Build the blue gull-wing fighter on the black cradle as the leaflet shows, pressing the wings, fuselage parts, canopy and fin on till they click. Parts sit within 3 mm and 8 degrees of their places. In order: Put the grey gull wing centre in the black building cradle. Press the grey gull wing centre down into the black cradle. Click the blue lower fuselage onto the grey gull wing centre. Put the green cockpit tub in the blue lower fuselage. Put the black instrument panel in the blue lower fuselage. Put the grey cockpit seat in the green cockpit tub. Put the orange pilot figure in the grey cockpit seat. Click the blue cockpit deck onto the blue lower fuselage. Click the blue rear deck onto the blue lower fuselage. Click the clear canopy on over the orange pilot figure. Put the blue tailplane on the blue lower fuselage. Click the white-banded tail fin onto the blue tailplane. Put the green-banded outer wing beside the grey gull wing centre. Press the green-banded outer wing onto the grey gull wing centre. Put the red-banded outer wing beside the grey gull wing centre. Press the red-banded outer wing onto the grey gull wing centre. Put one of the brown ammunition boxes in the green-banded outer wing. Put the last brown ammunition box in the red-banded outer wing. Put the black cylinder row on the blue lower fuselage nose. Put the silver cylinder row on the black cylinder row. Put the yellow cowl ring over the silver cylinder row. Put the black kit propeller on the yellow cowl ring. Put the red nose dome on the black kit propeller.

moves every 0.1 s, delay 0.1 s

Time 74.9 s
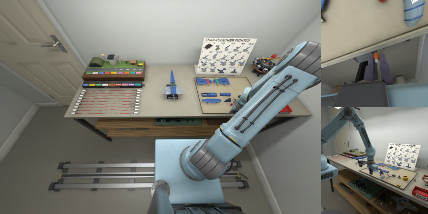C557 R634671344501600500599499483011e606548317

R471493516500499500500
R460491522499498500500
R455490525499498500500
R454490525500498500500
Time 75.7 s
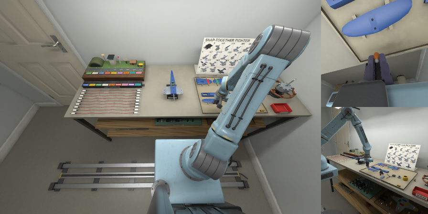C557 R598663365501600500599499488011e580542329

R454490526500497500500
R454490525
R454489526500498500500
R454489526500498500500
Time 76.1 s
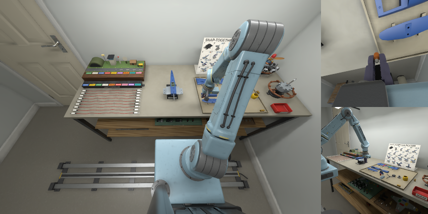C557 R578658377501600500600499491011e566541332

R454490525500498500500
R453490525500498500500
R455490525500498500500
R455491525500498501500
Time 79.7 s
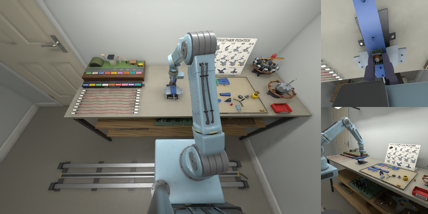C557 R530652404500600500600500499017e537551343

R503472500500494500532
R516470498500488500500
R530473495500484500500
R540483492499482500500
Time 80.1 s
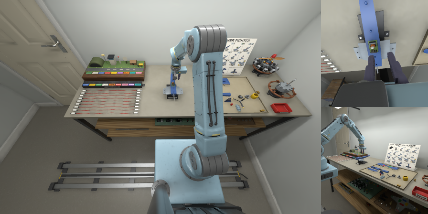C557 R539640403501600500598499518048e543544337

R544492491500481501500
R547497491500481501500
R548499491500482500500
R546500492500482500500
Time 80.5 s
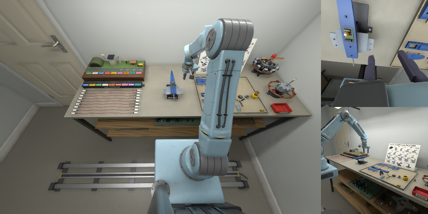C557 R557639399500600500591500542049e556541334

R546500491500482500500
R548500491500481500500
R547500492500481500500
R547500491500482500500
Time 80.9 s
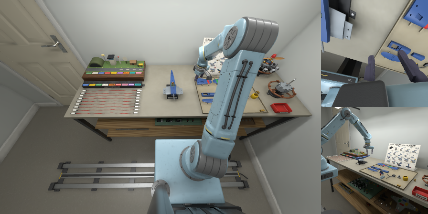C557 R580639394500600500573500568049e569540330

R547500491500482500500
R547500491500481500500
R547500491500481500500
R547502491500482500500
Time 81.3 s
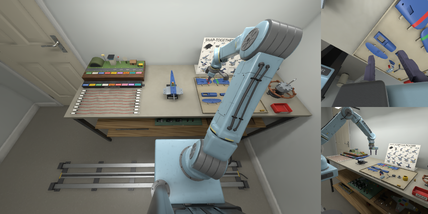C557 R597639390501600499555500584049e582541326

R545507491501482500500
R539519493501481500500
R531531494500481500500
R517541497500482500500
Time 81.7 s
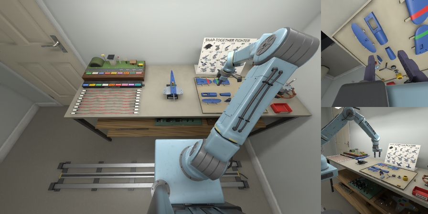C557 R614647387501600500529500596049e594547326

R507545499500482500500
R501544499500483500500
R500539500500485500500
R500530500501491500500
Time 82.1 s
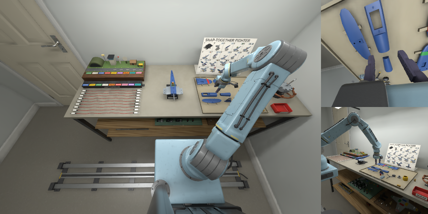C557 R616666386501600499504501600049e601557331

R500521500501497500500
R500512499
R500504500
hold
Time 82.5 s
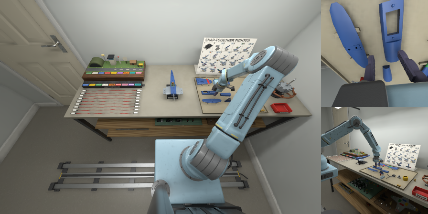C557 R616672386501600500501500600049e603561333

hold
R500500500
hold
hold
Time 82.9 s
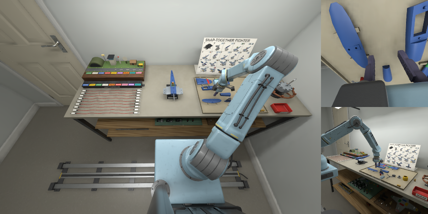C557 R616672386501600500501500600049e603561333

R501500504500499500500
R503499510500498500500
R505497520500497500500
R508495531500495500500
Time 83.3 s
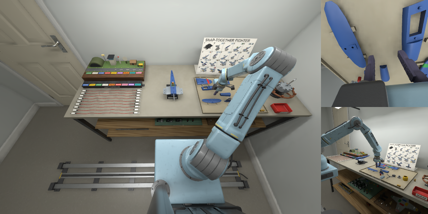C557 R618671392501600500497500600049e603563335

R509495536500495500500
R507497533500495500500
R505501524500496500500
R504506513
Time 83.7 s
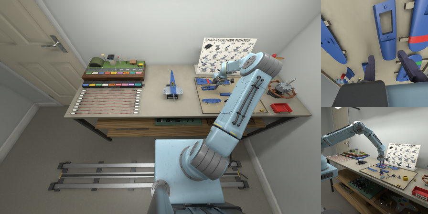C557 R621670404501600500491500600049e603572340

R502507506500499500500
hold
hold
hold
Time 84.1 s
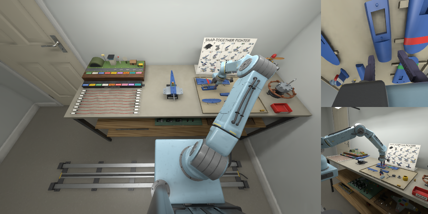C557 R621672406501600500490500599049e603575341

hold
R500505500
R500510499
R500513500
R500512501
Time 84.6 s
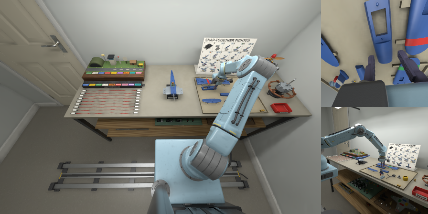C557 R621674405501600500490500599049e604577342

R500510501
R500506500
R500503500
hold
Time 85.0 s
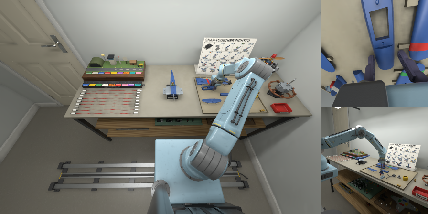C557 R621678406501600500490500599049e604579343

hold
R500500500500500500460
R500500500500500500460
R500500500500500500460
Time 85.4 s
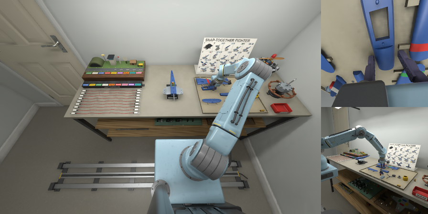C557 R621678406501600500490500599041e604579343

R500500500500500500460
hold
hold
hold
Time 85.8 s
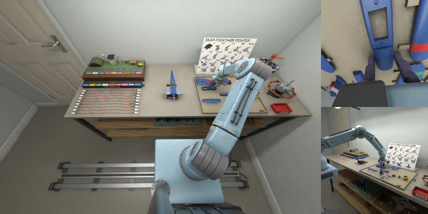C557 R621678406501600500490500599040e604579343

R500497500
R500492500
R500486500
R500484500
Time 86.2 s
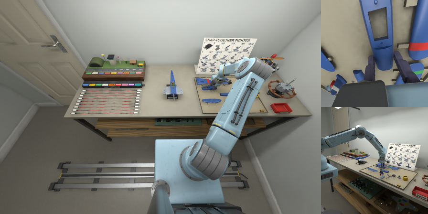C557 R621675406501600500490500599039e603577342

R500486500
R500491500
R500495500
R500498500
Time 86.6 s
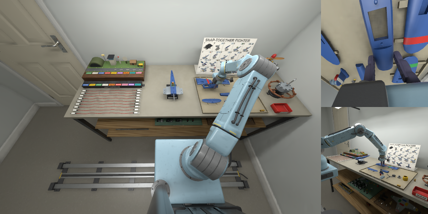C557 R621671406501600500490500599039e603574341

hold
hold
R494498499500503500500
R486496497500507500500
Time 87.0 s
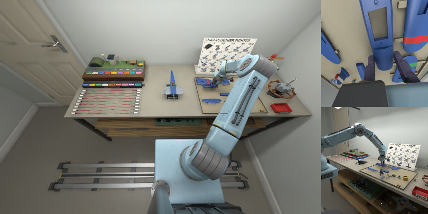C557 R619670405501600500493500600039e602573341

R475493495500512500500
R468492493500516500500
R464490493500518500500
R463490492500519500500
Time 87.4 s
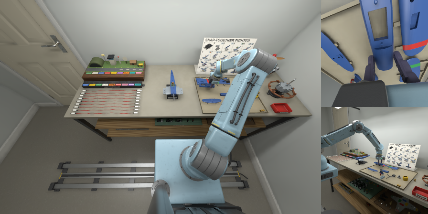C557 R608667403501600500514500599039e595565341

R462490492500520500500
R463491492500519500500
R463491493500519500500
R463490493500519500500
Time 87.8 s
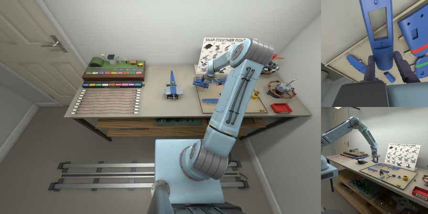C557 R589663400501600501546499589039e583557341

R462490493500519500500
R463490492500519500500
R463490492499520501500
R463490493500520501500
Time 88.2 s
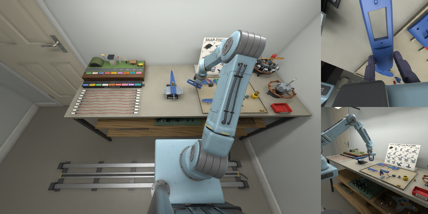C557 R575659397500600501567499574039e571550340

R463491493500519500500
R462490492500519500500
R463490492500519500500
R463491492499519500500
